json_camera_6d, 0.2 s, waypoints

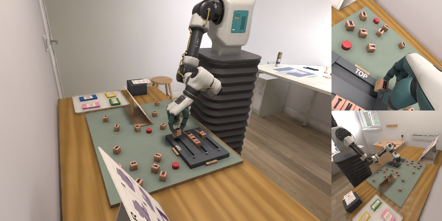R 47 74 868, -1 90 44, -90 18 -40, 9, tips 16 31 124, 16 65 125, 7 45 63, -10 42 57, -22 41 51. Base. Camera 534, 2 -90 -44
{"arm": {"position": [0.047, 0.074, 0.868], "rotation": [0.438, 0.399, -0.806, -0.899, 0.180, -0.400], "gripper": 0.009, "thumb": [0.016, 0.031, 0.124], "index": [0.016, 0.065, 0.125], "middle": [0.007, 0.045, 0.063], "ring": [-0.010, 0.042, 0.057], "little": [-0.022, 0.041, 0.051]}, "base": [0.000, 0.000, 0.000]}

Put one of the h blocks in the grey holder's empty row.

{"arm": {"position": [0.050, 0.079, 0.870], "rotation": [0.333, 0.419, -0.845, -0.943, 0.132, -0.306], "gripper": 0.000, "thumb": [0.016, 0.043, 0.120], "index": [0.017, 0.054, 0.121], "middle": [0.007, 0.045, 0.063], "ring": [-0.011, 0.042, 0.056], "little": [-0.021, 0.040, 0.052]}, "base": [0.000, 0.000, 0.000]}
